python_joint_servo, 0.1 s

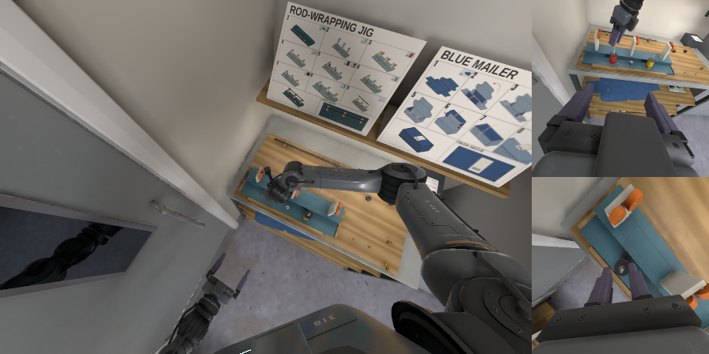R joints 46 33 -84 94 -52 -46 -66, 439 -107 137, 28 8 -96, 27 -96 0, 30. L joints -52 31 -15 120 -16 4 -2, 201 104 201, 60 -68 -42, -75 -66 0, 94. Torso joints 650. Base. Camera 213 -17 957, 34 -11 -93, -31 -95 0
right.servo_j([0.808, 0.569, -1.465, 1.638, -0.904, -0.800, -1.148])
right.gripper.move(0.030)
left.servo_j([-0.903, 0.547, -0.267, 2.089, -0.278, 0.065, -0.035])
left.gripper.move(0.094)
torso.move(0.650)
base.move(0.000, 0.000, 0.000)

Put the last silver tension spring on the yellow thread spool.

right.servo_j([0.834, 0.582, -1.415, 1.712, -1.044, -0.812, -1.044])
